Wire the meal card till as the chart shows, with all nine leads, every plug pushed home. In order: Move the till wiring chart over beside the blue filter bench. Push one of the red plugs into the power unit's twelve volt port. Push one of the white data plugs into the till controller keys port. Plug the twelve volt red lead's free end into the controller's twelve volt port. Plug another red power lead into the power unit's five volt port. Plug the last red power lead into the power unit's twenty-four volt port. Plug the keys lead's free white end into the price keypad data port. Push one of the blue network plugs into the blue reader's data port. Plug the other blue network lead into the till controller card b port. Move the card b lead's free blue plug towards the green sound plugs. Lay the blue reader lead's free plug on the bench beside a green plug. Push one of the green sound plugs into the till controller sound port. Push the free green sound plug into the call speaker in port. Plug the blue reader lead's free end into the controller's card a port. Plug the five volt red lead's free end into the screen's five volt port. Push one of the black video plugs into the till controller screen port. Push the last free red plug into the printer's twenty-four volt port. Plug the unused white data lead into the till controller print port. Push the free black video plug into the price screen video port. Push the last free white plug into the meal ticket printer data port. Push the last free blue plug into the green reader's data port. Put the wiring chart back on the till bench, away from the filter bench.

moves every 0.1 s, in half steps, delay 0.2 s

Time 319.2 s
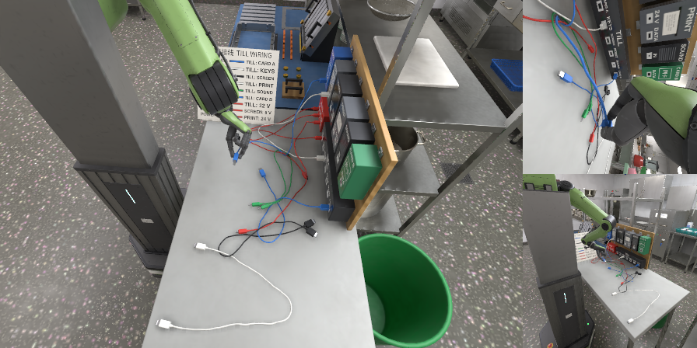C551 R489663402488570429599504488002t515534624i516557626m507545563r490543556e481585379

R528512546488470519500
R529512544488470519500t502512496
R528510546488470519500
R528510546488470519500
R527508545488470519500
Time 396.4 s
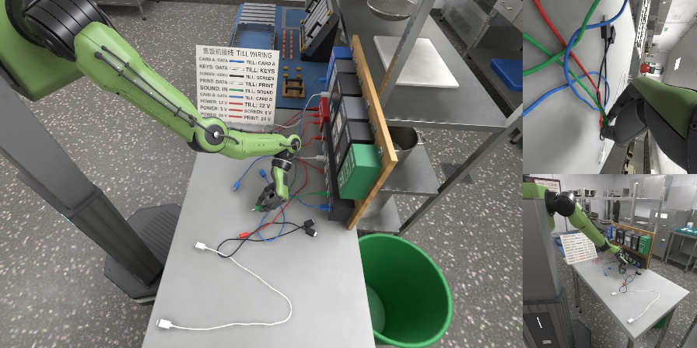C551 R510685365427557463551510415001t516536624i516558626m507545563r490542556e472619378

R526480515511470504500
R522482516512466499500
R520482514510464498500
R517484513510464498500
R516486515510464498500
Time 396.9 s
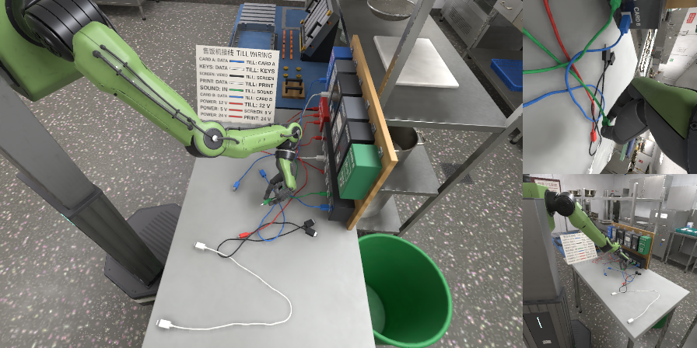C551 R517679368437559449572519433001t516536624i516558626m507545563r490542556e471619371

R516486515508464498500
R516484515508464498500
R516486515507464496500
R516486515507464496500
R518486514505464497500
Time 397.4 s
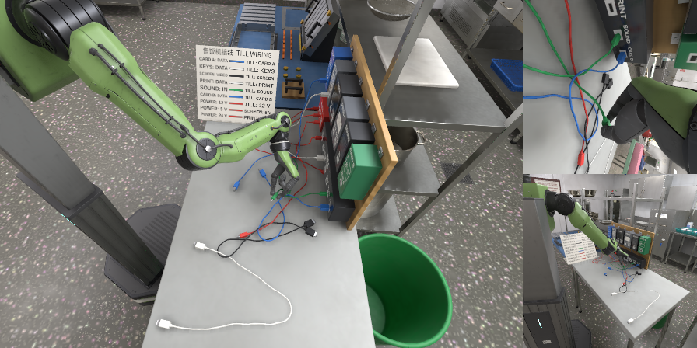C551 R522676371456565437589522460001t516536624i516558626m507545563r490542556e468619363

R520486516506464499500
R518486518503464497500
R518484518503464497500
R518484518503466497500
R517486519503468497500
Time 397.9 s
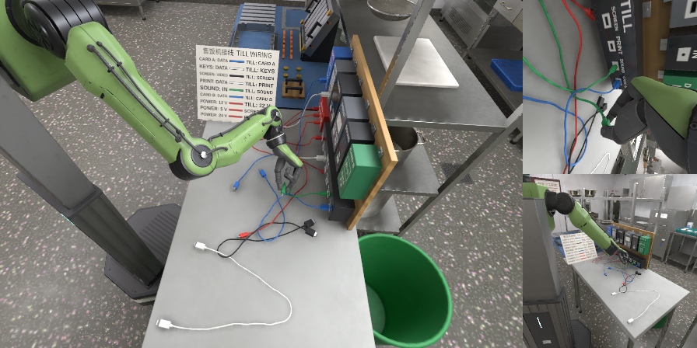C551 R528672375484569429598520498001t516536624i516558626m507545563r490542556e467616353

R517486519503470495500
R514488515501476496500
R508494508502488498500
R503498503500496500500
hold
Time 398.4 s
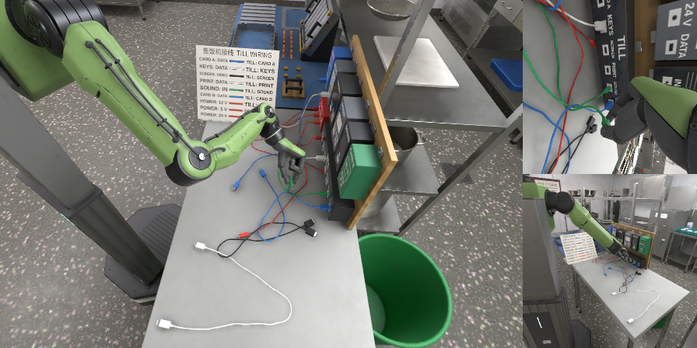C551 R533668379503570429596517521001t516536624i516558626m507545563r490542556e468613348

hold
hold
R498492500t500508498r500501500e500490500
R498476500e500476500
R500460500e502462498
R500448500e502454498
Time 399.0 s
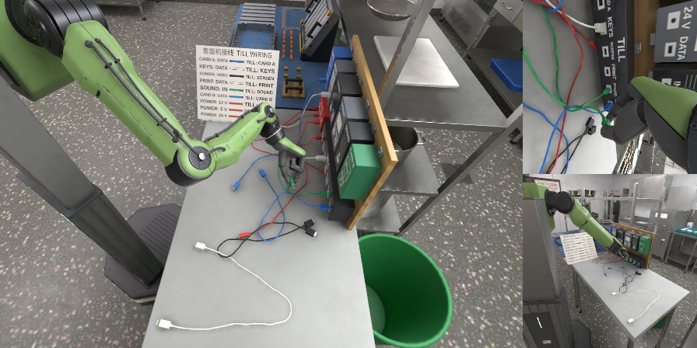C551 R533667379503570429596517522001t515536624i516558626m507545563r490543556e468611348

R500444500e503452497
R500450500e502454498
R500454500e500456498
R500458498e500456498
R500470498e496462501
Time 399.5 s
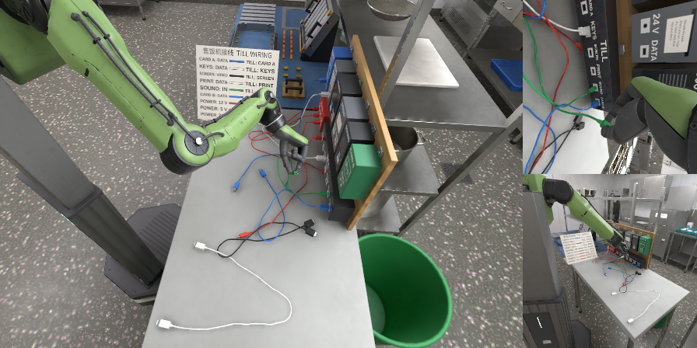C551 R533654379504570429596517521001t515536624i516558626m507545563r490543556e468598348

R498486500
hold
hold
hold
hold
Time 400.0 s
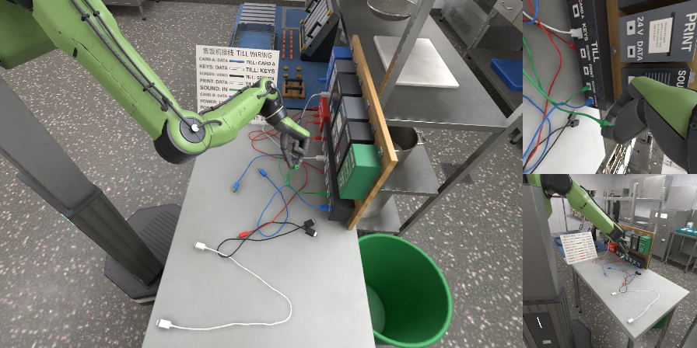C551 R533648379503570429596517522001t515536624i516558626m507545563r490543556e468593348

R506494507502488498500
R513490511501476496500
R513492511501470496500
R510496510499466496500
R506498509499462496500
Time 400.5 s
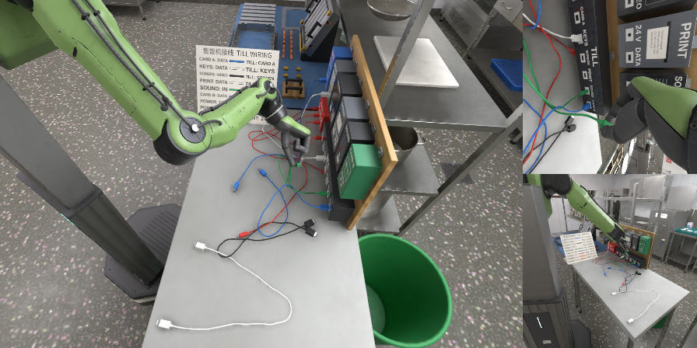C551 R535647381513570430593515533001t515536624i516558626m507545563r490543556e468590345

R504498507499462496500
R503500505498462498500
R505498505498462498500
R508496506498464498500
R508494508496464499500
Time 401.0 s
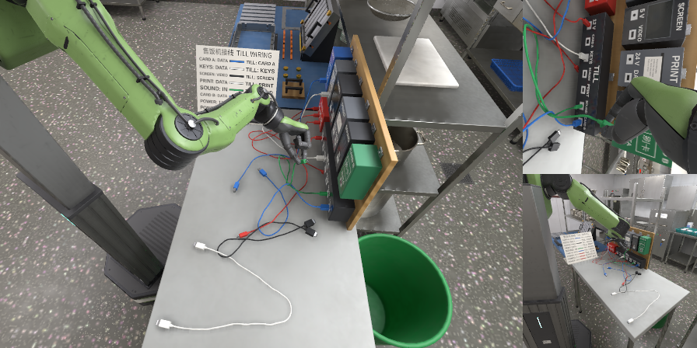C551 R538647383538569438576514563001t515536624i516558626m507545563r490543556e470580336

R508494510496464501500
R508492510496464501500
R511492512496466501500
R511492512497466503500
R511494512497466503500
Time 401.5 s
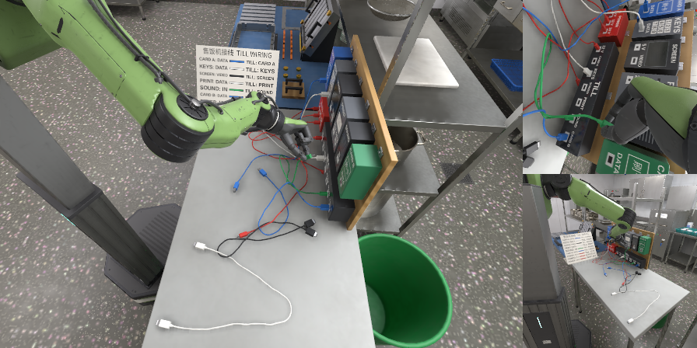C551 R541644386557567452551517585001t515536624i516558626m507545563r490543556e475567332

R513494513497468505500
R517494511499468506500
R522494507499470506500
R531494501501474506500
R536492496504478507500
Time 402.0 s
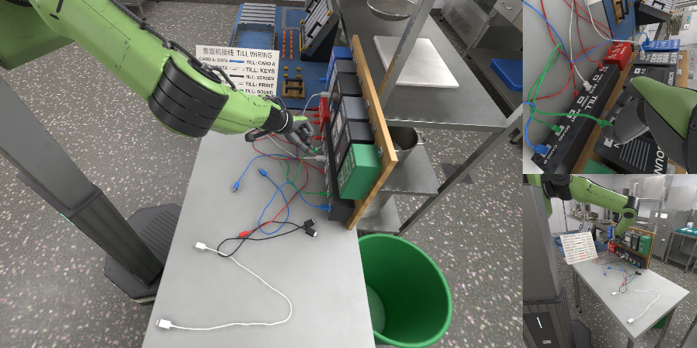C551 R545643390566568468524520595001t515536624i516558626m507545563r490543556e481556334

R525492494503488505500
hold
hold
hold
hold
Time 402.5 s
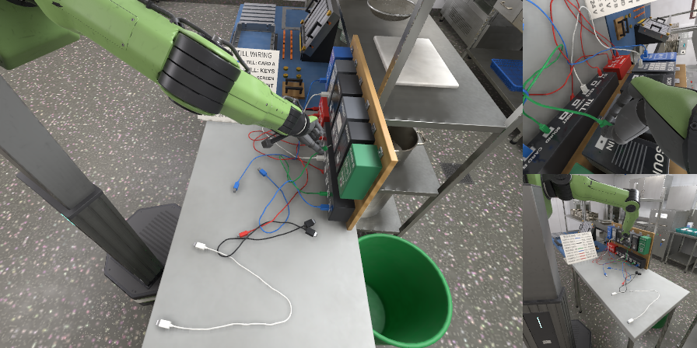C551 R552642390567571480508520598001t515536624i516558626m507545563r490543556e485550337

R497502505510500506500
R495504507518500514500
R495504505521500520500
R497502503522500524500
R498496502524500525500
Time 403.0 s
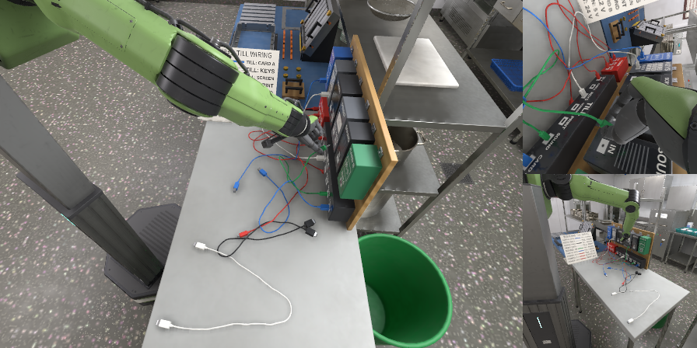C551 R551643391562577486507512599001t515536624i516558626m507545563r490543556e484551336

R498492500524500523500
R496488499522500524500t502509497
R493484497522498524500
R494482499519498522500
R494484501516498517500
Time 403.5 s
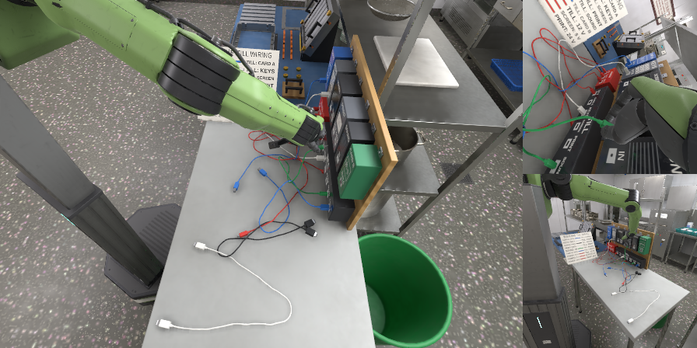C551 R549642392542591505507492599001t515536624i516558626m507545563r490543556e484550337

R498490500508498510500
hold
Ri502491497
Rt502511496i502489496
Rt502513495i502487495
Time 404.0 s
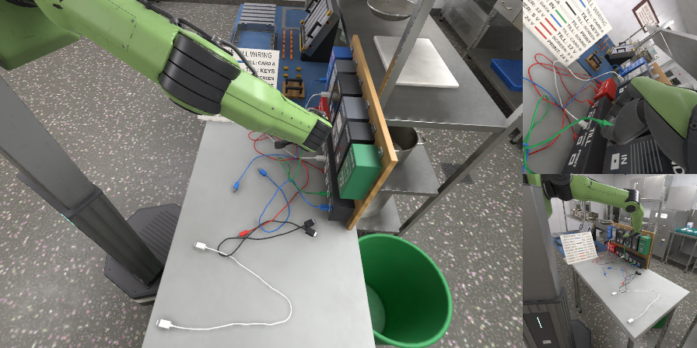C551 R548639392532594514507483598000t515536624i516558626m507545563r490543556e485550337

Rt502515494i502485494
R498498502t503517494i503484494
Rt503519493i503482493
hold
hold
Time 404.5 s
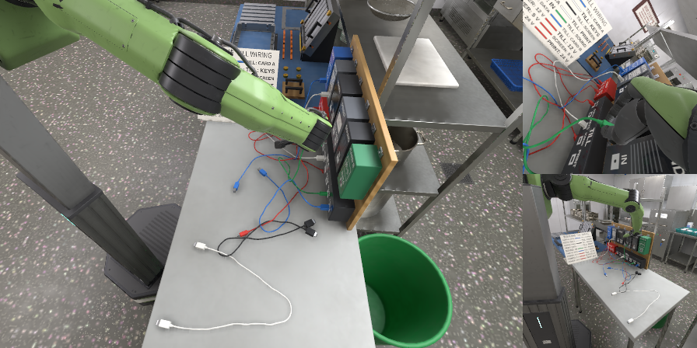C551 R548639392532594514506483598000t515536624i517558625m507545563r490543556e485550337

hold
R500508500e498510498
R500522500e498524498
R500538502e498538498
R500550502e497548497
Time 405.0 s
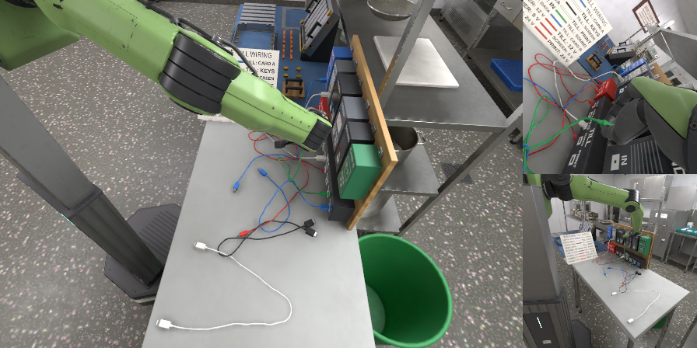C551 R548640392532594514507483598000t515537624i516558625m507545563r490543556e485553337

R502558502e495554495
R502552502t503515495i503484494e495552497
R502546502t502512496i502487495e500546498
R502548502t501508498i501492498m500501499e500546498
R502548502e500546498
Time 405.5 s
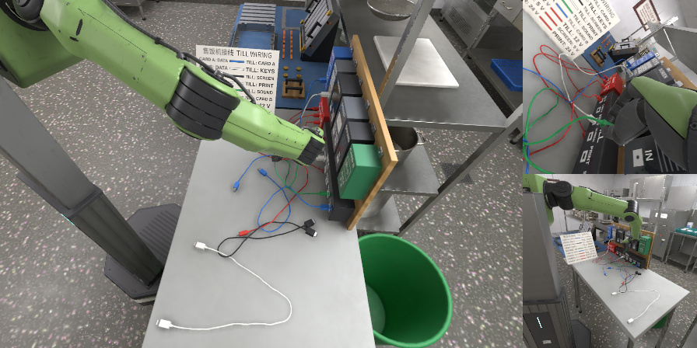C551 R548654392533593514507483598000t515536624i516558625m507545563r490543556e484566336

R504542501e502542502
R504528501e505530505
R502514502
R498502502500500500500
hold
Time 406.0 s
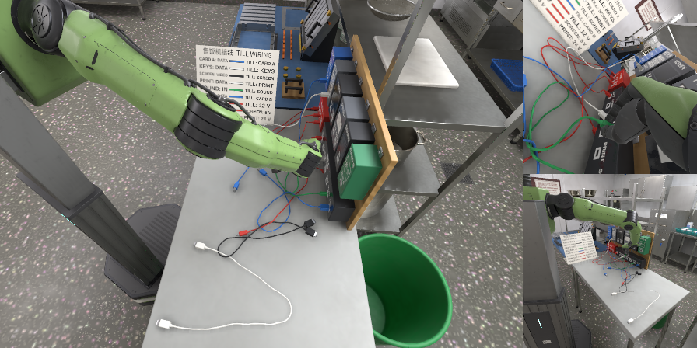C551 R548664392532594514507483598001t515536624i516558626m507546562r490543556e485575337

hold
hold
R501488496508500506500
R503474493515498513500
R505462493520494516500
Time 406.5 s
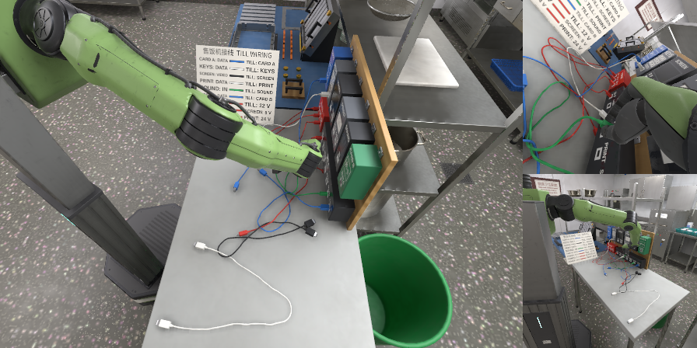C551 R548663392532594515507482598001t515536624i516558626m507546562r490543556e485575337

R504454491522492518500
R506444488522494518500
R508438488522494518500t502509497i502490496
R510438488522496516500t502511496i502488495
R514444489519500512500t502513496i502487495
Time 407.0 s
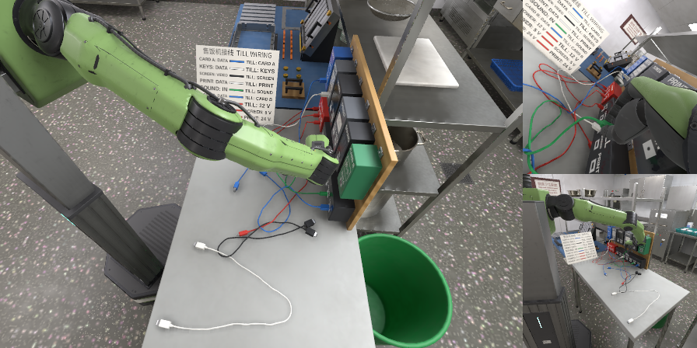C551 R549653390517593532506466594001t515536624i516558626m507546562r490543556e485576338

R523466493509506502500t503516495i502486495
R531488499499512496500t503518494i503484494
R521498501497510497500t503519493i503482493
R509500502500504498500
hold
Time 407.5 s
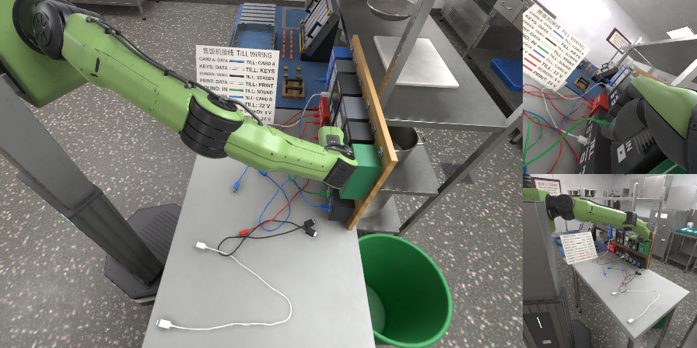C551 R554641388513590542511456589000t515537624i516558625m507546562r490543556e486576339

hold
R501516494501510504500
R503532487502518508500
R506528488493516506500
R509518494482508500500
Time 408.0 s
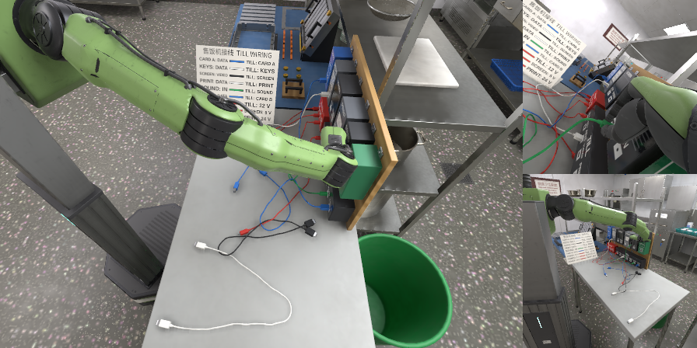C551 R556642388514590542515456589000t515537624i516558625m507546562r490543556e485577338

R508508498479502499500
R507502503482502500500t502512495i502487495
R507500503485502499500t502507498i501492498
R507500503487500499500
R509498502485500499500t502509497i501491497
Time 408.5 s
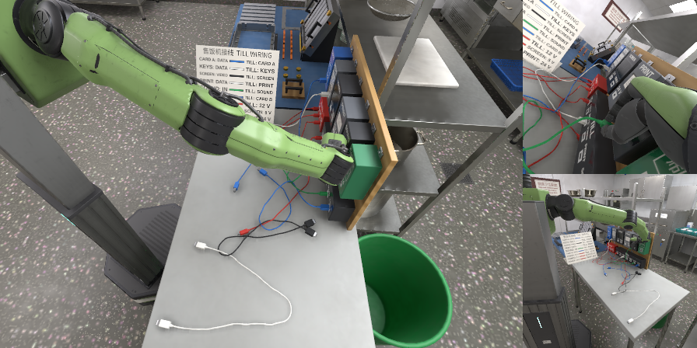C551 R557647386516595529523468592000t515537624i516558625m507546562r490543556e486573339

R511498504485502499500t502512496i502489496
R509500504490502500500t502514495i502487495
Rt502515494i502485494
Rt503517494i503484494
Rt503519493i504482493
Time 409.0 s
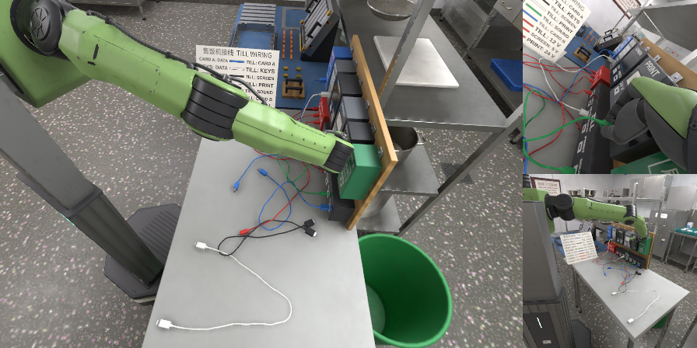C551 R558648386517597517524479595001t515536624i516558625m507546562r490542554e489568342

Ri503482493
hold
Ri501481492
hold
hold
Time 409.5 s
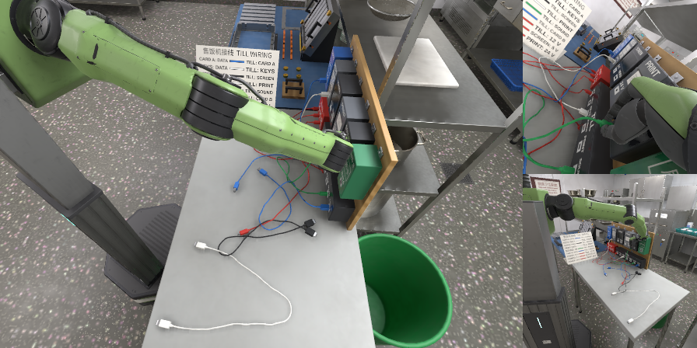C551 R558648386518597518524478595000t515537624i516558626m507546562r490542554e489568342

hold
R504500499499498504500
R498502500499498506500
R496502501500496508500
R494500501
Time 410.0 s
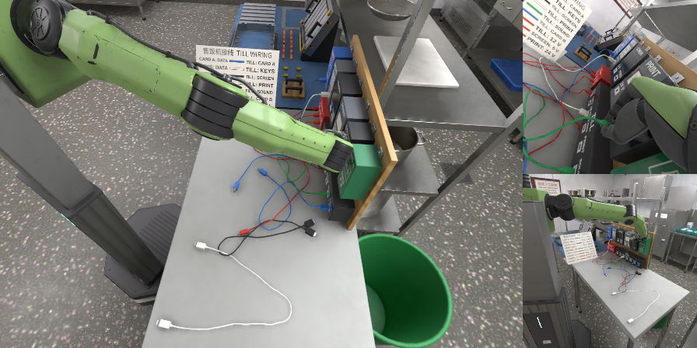C551 R558648386517597518523479595000t515537624i516558626m507546562r490542554e489568342

R494498501501498504500
hold
Rt503515495i503484494
Rt502509497i501490496
R500498500t502507498i501492497
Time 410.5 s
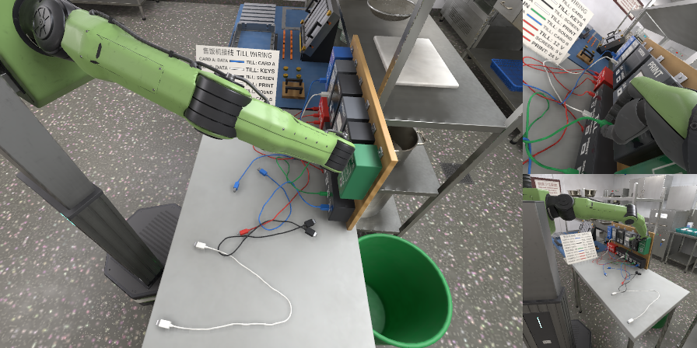C551 R557648386514597518522479595000t515537624i516558626m507546562r490543556e489568342

hold
hold
hold
hold
hold
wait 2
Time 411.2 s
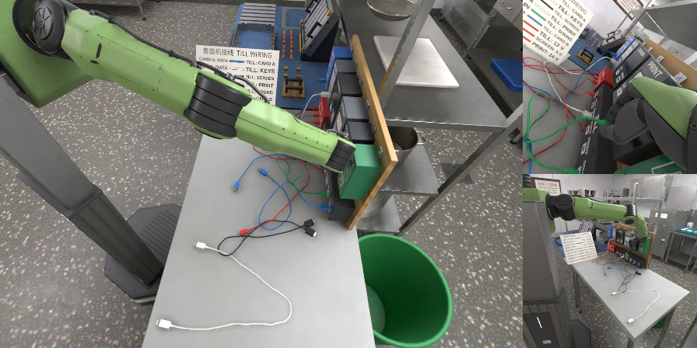C551 R557648386514597518522479595001t516536624i516558625m507546562r490543556e489568342

R500496500500500502500
R500494498500498502500
R504494499500500500500
R506498501500502498500
R508500500499502496500
R510500500499502496500t501511497i501490497
Rt501513496i502488496
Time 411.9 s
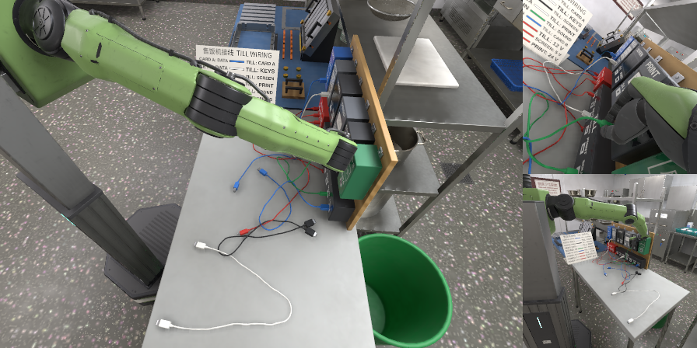C551 R558647386514597518522479595001t516536624i516558625m507546562r490543556e489567342

Rt501515495i502486495
R508498498t502516494i503484494
Rt502518493i503482493
Ri503481493
R502498500i503481492
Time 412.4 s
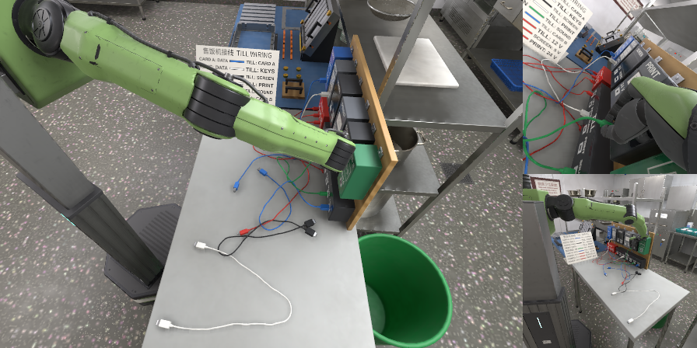C551 R558647386516597518522479595000t515537624i516558626m507546562r490543555e489568342

R496500499501500506500
R494500499502498508500
R492502500501496506500
Rt502513495i501487495
R494498499500498502500t502510497i500490497
